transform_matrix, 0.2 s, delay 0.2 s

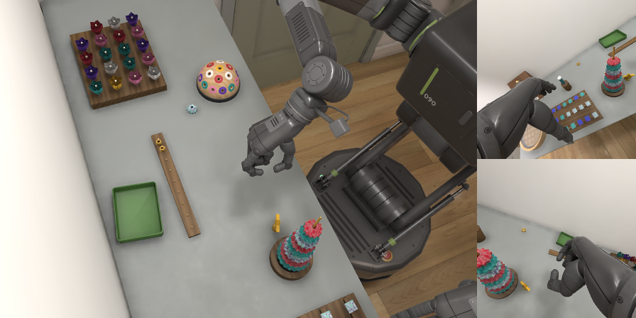R 572 -79 199, 12 30 -95, 94 -33 2, 10, tips 18 29 106, 18 64 108, 7 43 74, -10 40 66, -21 39 59. L 534 277 293, -2 -8 -100, -98 20 0, 96, tips 15 12 123, 21 -106 124, 4 -106 125, -13 -107 122, -28 -104 102. Camera 901 168 978, -34 -34 -88, -82 56 9
right matrix: 0.309 0.943 0.121 0.572 0.895 -0.331 0.299 -0.079 0.322 0.016 -0.947 0.199; gripper: 0.010; thumb: 0.018 0.029 0.106; index: 0.018 0.064 0.108; middle: 0.007 0.043 0.074; ring: -0.010 0.040 0.066; little: -0.021 0.039 0.059
left matrix: -0.203 -0.979 -0.017 0.534 -0.976 0.203 -0.083 0.277 0.085 0.000 -0.996 0.293; gripper: 0.096; thumb: 0.015 0.012 0.123; index: 0.021 -0.106 0.124; middle: 0.004 -0.106 0.125; ring: -0.013 -0.107 0.122; little: -0.028 -0.104 0.102

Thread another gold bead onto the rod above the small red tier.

right matrix: 0.256 0.963 0.081 0.601 0.938 -0.268 0.220 -0.167 0.234 0.020 -0.972 0.150; gripper: 0.011; thumb: 0.017 0.028 0.107; index: 0.017 0.065 0.107; middle: 0.007 0.044 0.074; ring: -0.010 0.041 0.066; little: -0.021 0.039 0.060
left matrix: -0.203 -0.979 -0.016 0.534 -0.976 0.203 -0.082 0.277 0.084 -0.001 -0.996 0.293
